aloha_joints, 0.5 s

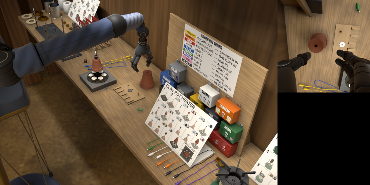R joints 101 9 -126 62 -64 25 -35, 971 -65 162, -1 0 -100, -100 0 1, 78, tips 0 -51 177, 15 50 178, -15 49 178. Torso joints 874. Base. Camera -129 -1568 1439, 45 63 -63, 82 -57 1
[1.757, 0.155, -2.194, 1.080, -1.117, 0.435, -0.606, 0.51, 0.000, -0.051, 0.177, 0.015, 0.050, 0.178, -0.015, 0.049, 0.178, 0.874, 0.000, 0.000, 0.000]

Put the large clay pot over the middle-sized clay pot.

[1.706, 0.133, -2.179, 0.932, -1.152, 0.440, -0.719, 0.51, 0.000, -0.051, 0.177, 0.015, 0.050, 0.178, -0.015, 0.049, 0.178, 0.874, 0.000, 0.000, 0.000]
